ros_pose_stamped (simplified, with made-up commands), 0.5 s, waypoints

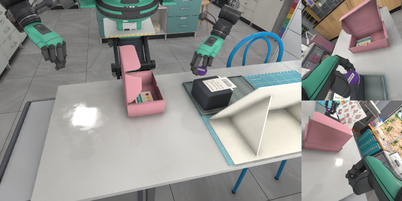R 517 -287 951, 7 -3 -100, 62 78 2, 0, tips 15 43 118, 25 48 125, 3 46 124, -10 43 55, -22 42 50. L 503 229 873, -1 0 -100, -53 85 0, 37, tips 15 -20 124, 24 -70 125, 6 -74 125, -10 -43 56, -22 -41 51. Base. Camera 1125 -108 1284, -74 16 -65, 20 98 2
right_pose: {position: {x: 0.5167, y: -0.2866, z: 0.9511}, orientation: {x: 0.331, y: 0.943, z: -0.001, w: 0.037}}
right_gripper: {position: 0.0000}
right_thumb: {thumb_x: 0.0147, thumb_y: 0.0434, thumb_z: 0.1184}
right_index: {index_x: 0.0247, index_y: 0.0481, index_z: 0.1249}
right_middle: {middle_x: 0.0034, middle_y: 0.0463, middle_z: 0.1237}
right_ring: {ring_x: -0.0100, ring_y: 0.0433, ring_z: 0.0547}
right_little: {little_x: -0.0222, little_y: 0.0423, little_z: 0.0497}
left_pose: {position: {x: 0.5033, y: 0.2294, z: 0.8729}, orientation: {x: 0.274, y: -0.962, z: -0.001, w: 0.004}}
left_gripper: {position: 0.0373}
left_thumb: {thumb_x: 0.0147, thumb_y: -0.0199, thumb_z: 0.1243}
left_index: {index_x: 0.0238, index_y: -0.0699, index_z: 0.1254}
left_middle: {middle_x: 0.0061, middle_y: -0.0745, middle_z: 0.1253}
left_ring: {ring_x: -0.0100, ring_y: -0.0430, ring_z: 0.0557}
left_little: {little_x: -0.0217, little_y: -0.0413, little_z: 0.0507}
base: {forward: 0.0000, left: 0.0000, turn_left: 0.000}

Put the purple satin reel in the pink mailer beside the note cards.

right_pose: {position: {x: 0.5167, y: -0.2868, z: 0.9509}, orientation: {x: 0.331, y: 0.943, z: -0.001, w: 0.037}}
right_thumb: {thumb_x: 0.0180, thumb_y: 0.0666, thumb_z: 0.1049}
right_index: {index_x: 0.0197, index_y: 0.0344, index_z: 0.1168}
right_middle: {middle_x: 0.0035, middle_y: 0.0346, middle_z: 0.1148}
right_ring: {ring_x: -0.0100, ring_y: 0.0414, ring_z: 0.0595}
right_little: {little_x: -0.0212, little_y: 0.0404, little_z: 0.0536}
left_pose: {position: {x: 0.4397, y: 0.1163, z: 0.8511}, orientation: {x: 0.011, y: -1.000, z: -0.002, w: 0.005}}
left_gripper: {position: 0.0224}
left_thumb: {thumb_x: 0.0148, thumb_y: -0.0328, thumb_z: 0.1223}
left_index: {index_x: 0.0228, index_y: -0.0659, index_z: 0.1245}
left_middle: {middle_x: 0.0061, middle_y: -0.0645, middle_z: 0.1223}
left_ring: {ring_x: -0.0102, ring_y: -0.0432, ring_z: 0.0556}
left_little: {little_x: -0.0213, little_y: -0.0413, little_z: 0.0507}
base: {forward: -0.0001, left: 0.0000, turn_left: 0.000}
